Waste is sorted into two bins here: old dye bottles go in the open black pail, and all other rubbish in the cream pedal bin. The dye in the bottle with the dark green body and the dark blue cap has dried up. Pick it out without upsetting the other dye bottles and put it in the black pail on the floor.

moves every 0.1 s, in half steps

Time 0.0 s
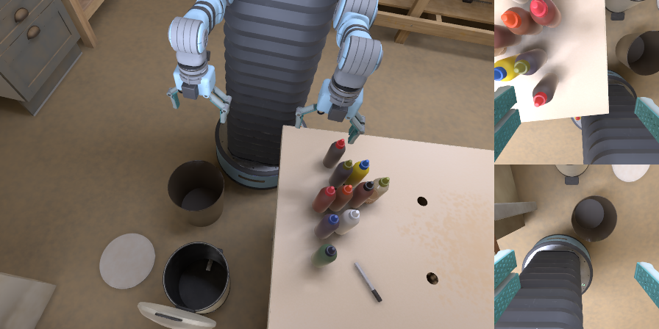C561 R475652375500600500403500523120e485603434 L553645356500600500403500523120e567604412

L500500500500500500460
L500492488496500502460
L500478466490502504460
L503458446484502504460
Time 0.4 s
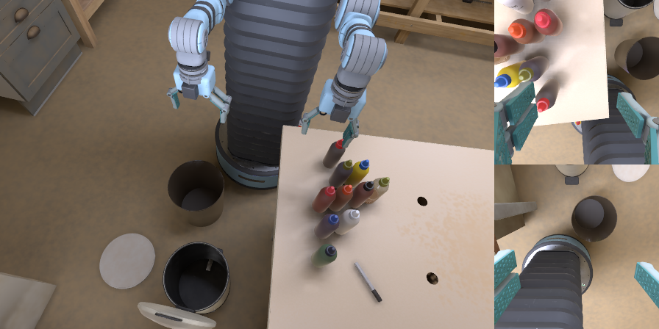C561 R475652375500600500403500523120e485603434 L553642352498600496403499524079e568603411

L505442432480502504474
L505428428478502506500
L507420428478504506500
L509412430480504506500
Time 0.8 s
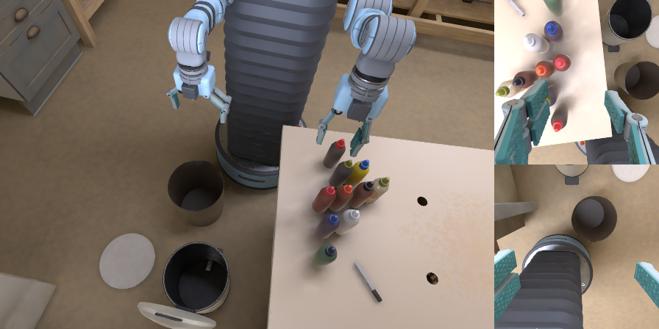C561 R475652375500600500403500523120e485603434 L554627337495598481404500526064e570597402

L509408434480504506500
L511402436480504506500
L511404440480504506500
L513402440480504506500
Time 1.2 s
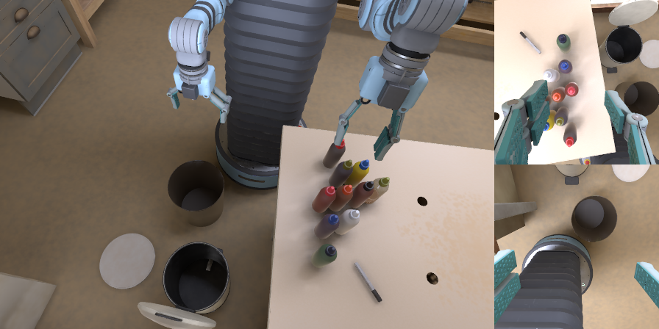C561 R475652375500600500403500523120e485603434 L557607324490594468404499529064e573587392

L513404444480502506500
L513400446480502506500
L513398450478504506500
L513400454478504506500
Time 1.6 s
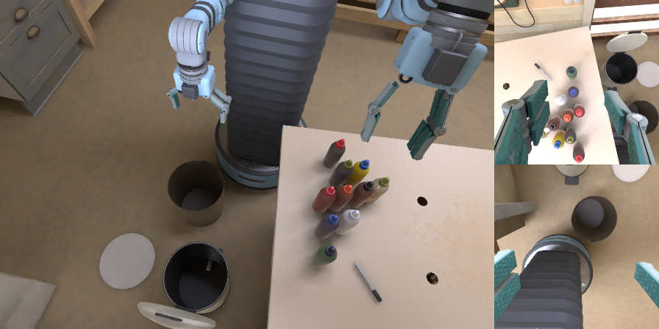C561 R475652375500600500403500523120e485603434 L559587313485589456405500532064e576576385

L513406458480502506500
L513420464484502506500
L508434472486502504500
L506456482490500504500
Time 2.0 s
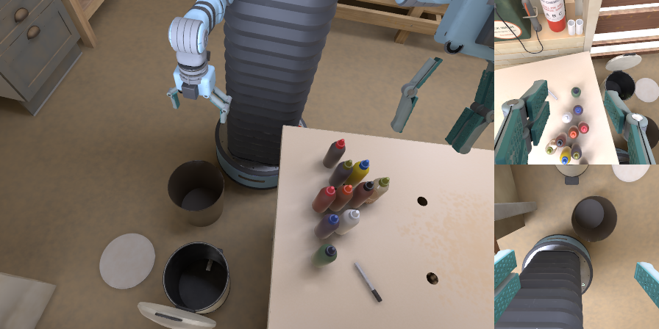C561 R475652375500600500403500523120e485603434 L561571306481583447406500533064e578565380

L502482492494500502500
L500496498
hold
L500500502
R500502500 L500504502
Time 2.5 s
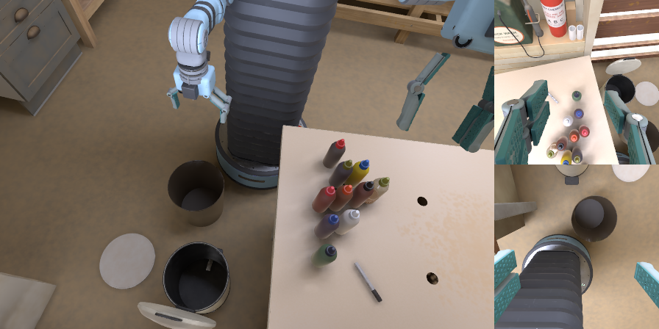C561 R475652375500600500403500523120e485603434 L562570306481582446406500533064e579564380

R500508500e500508500 L500508500e500510500
R500516500e500518500 L500516500e498516500
R500524502e500528500 L500524500e498526500
R500530500e500534500 L500532500e498534500
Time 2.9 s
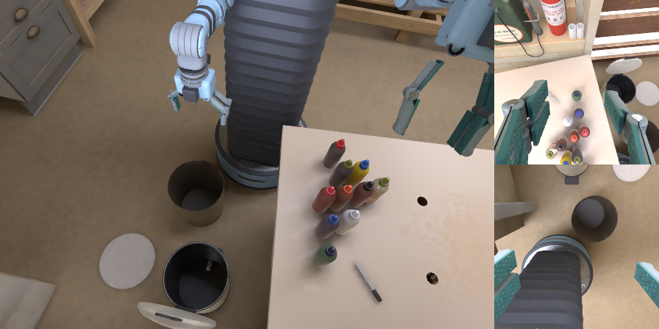C561 R475655375500600500403500523120e485606434 L562573306481582446406500533064e579568380

R500538500e500540500 L500538500e500540500
R500546500e500544500 L500546500e500546500
R500554500e500546502 L500552500e500552502
R500554500e500546502 L500554502e500554502
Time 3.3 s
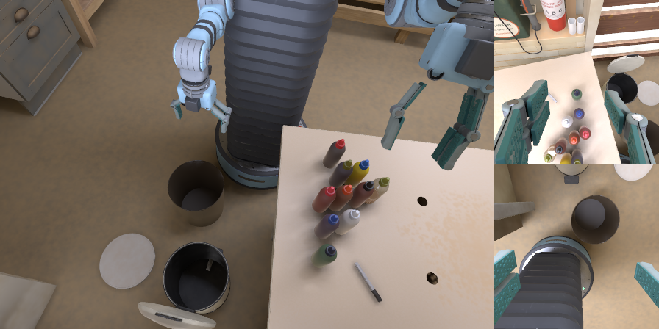C561 R475664375500600500403500523120e484615434 L562583306481582446406500533064e579577380

R500548500e500546500 L500548502e500550502
R500542500e500546500 L500542500e498544500
R500544500e500546500 L500544500e498544500
R500546502e500546500 L500546500e500548500
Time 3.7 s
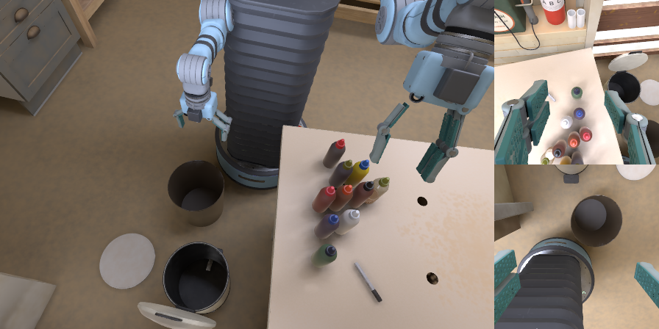C561 R475674375500600500403500523120e484624434 L562592306481582446406500533064e579587380

R500544502e500546500 L500544502e500546500
R500542500e500544500 L500542502e500544500
R500540500e500542500 L500540500e498542500
R500544500e500542500 L500544500e498544500
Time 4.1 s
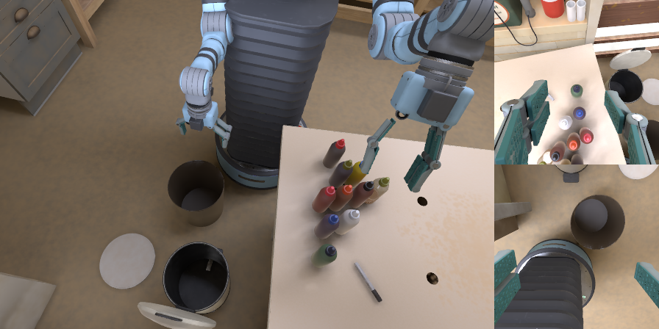C561 R475683375500600500403500523120e484633434 L562602306481582446406500533064e579596380

R500544500e500544500 L500542500e498544500
R500544500e500544500 L500544500e500546500
R500542500e500546500 L500544500e498544500
R500544500e500544500 L500544500e500546500
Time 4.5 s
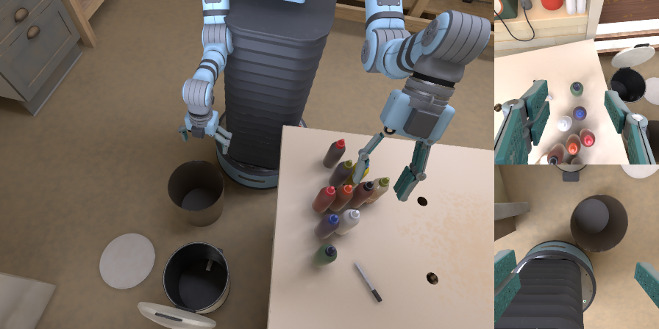C561 R475693375500600500403500523120e484642434 L562611306481582446406500533064e579605380

R500544500e500544500 L500542502e498544500
R500544502e500544500 L500544502e500544500
R500542502e500544500 L500542500e498544500
R500542500e500544500 L500542500e498544500
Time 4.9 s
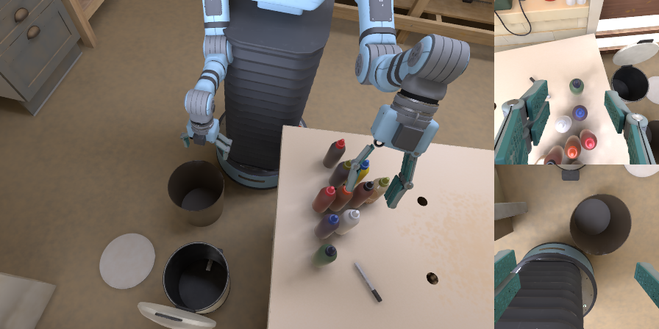C561 R475702375500600500403500523120e484652434 L562620306481582446406500533064e579614380

R500544500e500544500 L500544500e498544500
R500546500e500544500 L500546500e500546500
R500544500e500542500 L500542500e500544500
R500542500e500544500 L500542502e500544500
